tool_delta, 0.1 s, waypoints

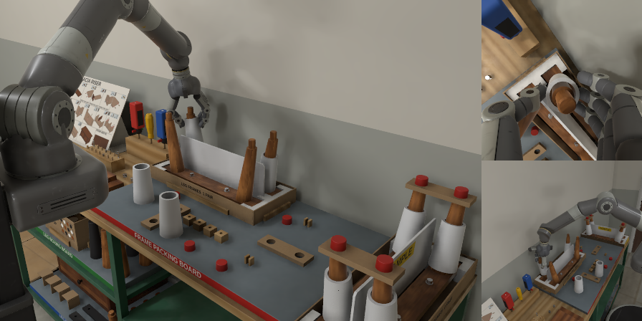R -179 511 1590, 12 97 22, 98 -15 13, 49, tips 0 -37 176, 30 33 178, 0 36 178, -30 33 178. Base. Camera 1515, 0 39 92, 100 0 0

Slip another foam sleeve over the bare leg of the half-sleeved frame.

R495499514502502501485t500502500i500500500m500497499 B500500500
